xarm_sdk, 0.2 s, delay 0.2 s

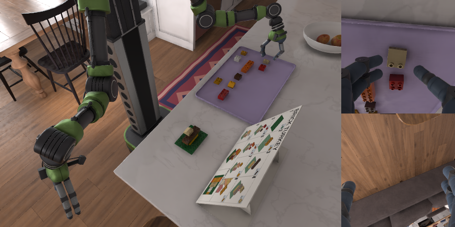R 386 -744 184, 27 -40 -88, 94 -6 32, 126, tips 0 -75 146, 12 74 147, -12 74 147. L 564 456 50, 0 -26 -97, 100 0 0, 46, tips 0 32 145, 12 -31 147, -12 -31 146. Base. Camera 827 -682 872, -43 45 -78, 78 63 -7
right.set_servo_cartesian([386.4, -743.8, 183.7, 159.9, 20.9, 78.7])
right.set_gripper_position(850)
right.move_thumb(0.0, -74.9, 145.6)
right.move_index(11.5, 73.7, 146.7)
right.move_middle(-11.5, 73.7, 146.7)
left.set_servo_cartesian([563.7, 455.7, 50.5, -179.9, 15.0, 90.0])
left.set_gripper_position(310)
left.move_thumb(0.0, 32.2, 145.3)
left.move_index(11.5, -31.1, 146.9)
left.move_middle(-11.5, -30.6, 146.5)
base.move(0.0, 0.0, 0.0)

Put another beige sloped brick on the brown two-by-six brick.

right.set_servo_cartesian([386.4, -743.4, 183.9, 159.9, 20.9, 78.7])
right.move_index(11.5, 73.6, 146.8)
right.move_middle(-11.5, 73.6, 146.8)
left.set_servo_cartesian([562.1, 452.9, 40.2, -179.8, 14.9, 88.5])
left.set_gripper_position(308)
left.move_thumb(0.0, 31.9, 146.0)
left.move_index(11.5, -31.5, 146.8)
left.move_middle(-11.5, -31.0, 146.4)
base.move(-0.1, 0.1, 0.0)
